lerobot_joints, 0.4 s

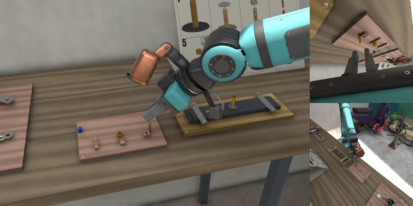R joints -36 -2 116 -2 25 3, 623 405 74, 55 38 -74, -57 82 0, 17. Camera 151 756 504, 65 -50 -57, -61 -79 -1
{"j1.pos": -36.1, "j2.pos": -2.4, "j3.pos": 115.6, "j4.pos": -2.5, "j5.pos": 24.8, "j6.pos": 3.2, "grip.pos": 15}

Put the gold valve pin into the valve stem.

{"j1.pos": -35.9, "j2.pos": -2.1, "j3.pos": 116.2, "j4.pos": 0.1, "j5.pos": 23.4, "j6.pos": -0.2, "grip.pos": 15}
